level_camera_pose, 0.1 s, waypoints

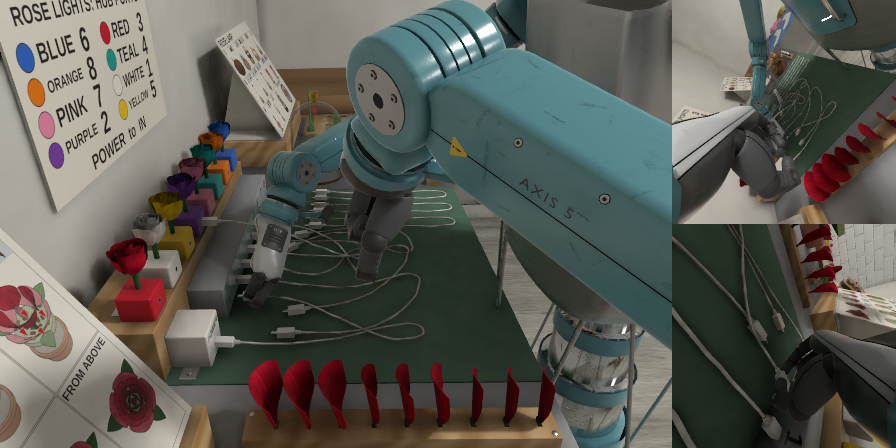R -153 493 656, -46 89 6, 1 7 -100, 2, tips 18 34 107, 18 58 109, 7 44 63. L 16 252 387, -25 97 0, -1 0 -100, 8, tips 17 -30 106, 18 -63 108, 6 -44 74. Base. Camera 512, -1 48 88, 100 3 0
R462623414454589506501507400002t500500500i500500500m500500500 L504563347475597500499500400008t500500500i500500500m500500500 B500500500

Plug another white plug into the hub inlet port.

R460624413454589506501507400000t502521487i504481486 L504563347476597500499500400009t500501500i499500500
